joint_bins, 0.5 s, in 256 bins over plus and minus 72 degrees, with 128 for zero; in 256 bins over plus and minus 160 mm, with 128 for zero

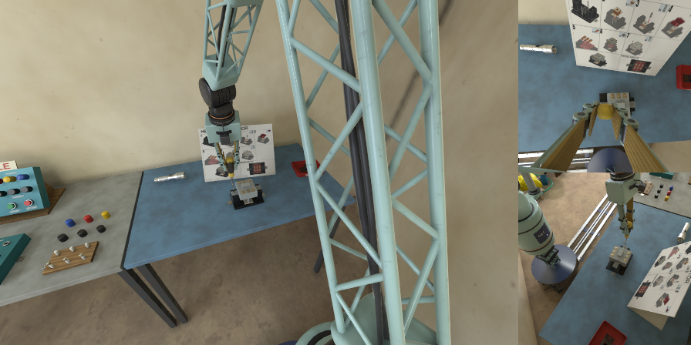R joints -8 23 114 -11 31 28, 744 66 240, 21 -7 -97, -19 -98 3, 31. Torso joints 143. Base. Head -20 38. Camera 61 181 725, 74 -27 -61, -34 -94 0

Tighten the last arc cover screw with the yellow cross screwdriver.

123 131 121 114 142 202 0 128 128 128 128 128 128
